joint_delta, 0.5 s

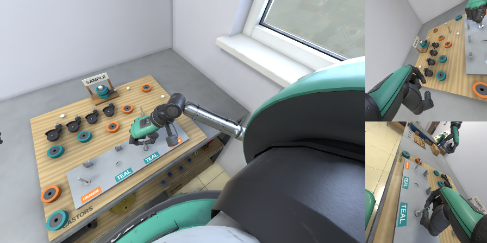R joints 5 37 -24 123 53 -66 -27, 367 -85 61, 4 8 -100, 44 89 9, 0, tips 18 35 106, 20 54 108, 6 45 63, -10 42 56, -22 41 51. L joints 51 65 -48 94 93 -61 -33, 519 288 155, -1 -1 -100, -64 77 0, 12, tips 17 -28 107, 17 -66 108, 7 -44 74, -10 -40 66, -22 -39 59. Torso joints 290. Base. Camera 95 -44 555, 45 -37 -81, -58 -82 5

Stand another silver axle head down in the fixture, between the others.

R498499498494499505496501t500503499i500497498m500499501r500500500l500500500 L500500500500500500500499t500501500i501500500m500500500r500500500l500500500 B500500500
